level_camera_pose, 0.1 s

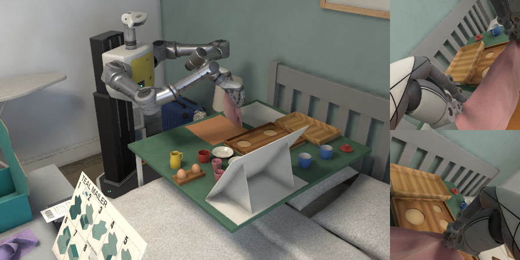R 207 776 1744, 21 98 -3, 96 -21 -17, 0, tips 18 46 135, 27 54 136, 4 52 135, -11 51 132. L 158 775 1927, 20 98 -4, -96 21 17, 0, tips 19 -54 130, 28 -62 136, 5 -59 135, -11 -54 132. Base. Camera 978, -1 47 88, 100 1 0
R552694686521598497596479483000t500500500i500500500m500500500r500500500 L539694732520598496404521517000t500500500i500500500m500500500r500500500 B500500500

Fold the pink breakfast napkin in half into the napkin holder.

R551694686521598497596479483000t505541477i491476487m502489493 L539694732521598496404521517000t503474484i493524489m500511494 B530506551
